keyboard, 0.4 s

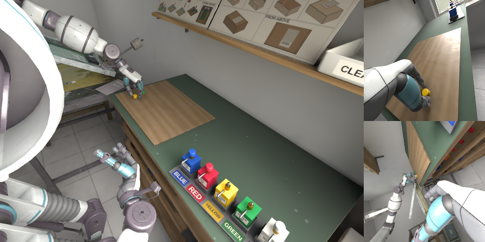R -229 490 433, -70 -50 51, 10 64 76, 119, tips 21 -14 152, 30 130 154, 6 130 154. L -258 585 959, 0 100 0, -97 0 25, 16, tips 22 -33 153, 23 -83 154, 9 -55 93. Base. Camera 1395, 2 63 78, 100 -3 0

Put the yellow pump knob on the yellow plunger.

L> x7 thumb 0 -3 0 index 0 4 0
